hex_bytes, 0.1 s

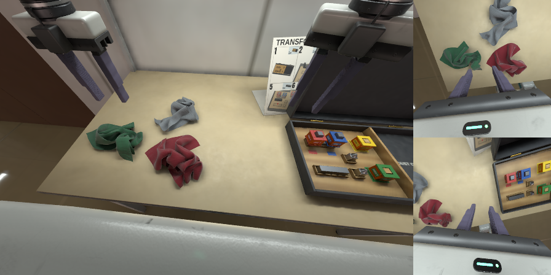R 235 219 257, 0 100 0, 88 0 -48, 40. L -255 233 304, 0 100 0, 100 0 -10, 60. Base. Head 6 54. Camera 1268, 0 81 58, 100 0 0

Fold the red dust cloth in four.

7D277E83C80D8038D8B05800800800800800800877800800800800800
